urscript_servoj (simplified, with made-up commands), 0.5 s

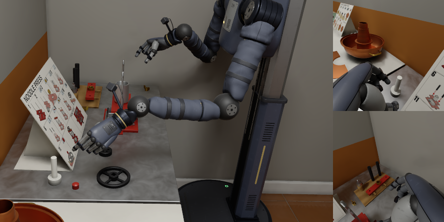R joints 3 23 -38 137 -28 -98 112, 446 -160 252, 60 30 -74, 45 -89 0, 50, tips 15 2 124, 15 91 126, 6 43 74, -9 40 65, -21 39 59. L joints 14 14 8 80 -9 -41 79, 651 411 128, 66 -23 -71, -39 -92 -6, 26, tips 15 -19 124, 16 -75 125, 6 -43 75, -10 -40 66, -21 -39 60. Torso joints 783. Base. Camera 525 1421 738, -12 -90 -42, -99 9 9
right: servoj([0.0592, 0.4068, -0.6715, 2.3907, -0.4820, -1.7121, 1.9471])
right: rq_move(123)
right: set_thumb([0.015, 0.002, 0.124])
right: set_index([0.015, 0.091, 0.126])
right: set_middle([0.006, 0.043, 0.074])
right: set_ring([-0.009, 0.040, 0.065])
right: set_little([-0.021, 0.039, 0.059])
left: servoj([0.2452, 0.2363, 0.1444, 1.3959, -0.1587, -0.7148, 1.3829])
left: rq_move(187)
left: set_thumb([0.015, -0.019, 0.124])
left: set_index([0.016, -0.075, 0.125])
left: set_middle([0.006, -0.043, 0.075])
left: set_ring([-0.010, -0.040, 0.066])
left: set_little([-0.021, -0.039, 0.060])
set_torso([0.783])
set_base([0.000, 0.000, 0.0000])

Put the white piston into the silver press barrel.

right: servoj([0.0578, 0.4074, -0.6720, 2.3917, -0.4834, -1.7119, 1.9480])
right: rq_move(122)
right: set_thumb([0.015, 0.003, 0.124])
right: set_index([0.015, 0.091, 0.125])
left: servoj([0.4194, 0.2300, 0.2001, 1.1722, -0.2257, -0.7365, 1.4351])
left: rq_move(186)
left: set_thumb([0.014, -0.018, 0.124])
left: set_index([0.015, -0.075, 0.125])
left: set_middle([0.006, -0.044, 0.075])
left: set_little([-0.021, -0.039, 0.059])
set_base([0.000, 0.000, 0.0002])
